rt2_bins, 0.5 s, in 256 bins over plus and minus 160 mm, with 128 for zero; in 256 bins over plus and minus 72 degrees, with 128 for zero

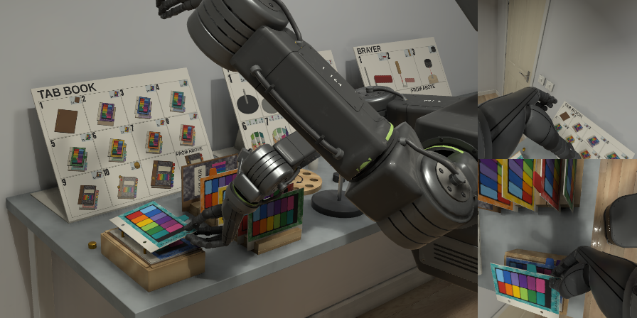R 546 119 87, 78 53 -33, -13 -37 -92, 0, tips 13 36 103, 18 44 105, 3 43 104, -10 38 102, -23 41 92. L 628 49 490, 66 -54 -53, -63 -77 0, 81, tips 13 10 103, 18 -89 104, 3 -90 105, -11 -90 102, -24 -88 86. Base. Camera -226 922 643, 60 -72 -35, -76 -65 4

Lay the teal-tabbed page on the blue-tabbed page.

0 128 129 122 126 128 129 255 128 128 128 128 128 128 128 128 128 128 128 128 128 128 128 128 128 128 128 128 128 0 128 128 128 128 128 128 128 128 128 128 128 128 128 128 128 128 128 128
